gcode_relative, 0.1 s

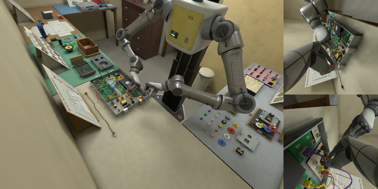R 525 -27 68, 75 4 -66, -1 100 5, 0, tips 17 40 134, 17 61 136, 7 48 68, -12 46 60. L 502 108 122, 72 -1 -69, -4 100 -6, 0, tips 17 -39 134, 17 -62 135, 7 -49 66, -12 -47 59. Base. Camera 896 491 760, -47 -48 -74, -77 63 7

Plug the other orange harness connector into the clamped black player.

T1 G91 G1 X0.1 Y-5.2 Z-2.3
T2 G91 G1 X0.0 Y-4.8 Z-1.5 A0.0 B0.0 C0.0 S0.3
